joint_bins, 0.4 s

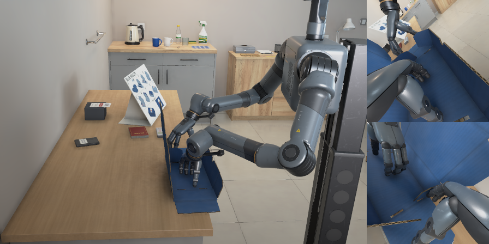R joints 16 36 -42 106 34 -57 11, 523 -92 852, -5 2 -100, 78 62 -3, 96, tips 17 -9 123, 29 102 124, 6 103 125, -18 103 121. L joints 10 40 -38 108 56 -56 -36, 469 111 818, 6 1 -100, -30 95 -1, 80, tips 18 3 123, 28 -92 124, 6 -94 125, -17 -94 121. Torso joints 737. Base. Camera 384 1426 1519, 9 -94 -34, -99 -10 3

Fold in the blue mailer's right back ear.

111 89 118 125 40 112 195 250 128 128 128 128 125 129 128 128 128 128 128 128 128 128 128 128 128 128 128 202 128 128 128 128 128 128 128 128 128 128 128 128 128 128 128 128
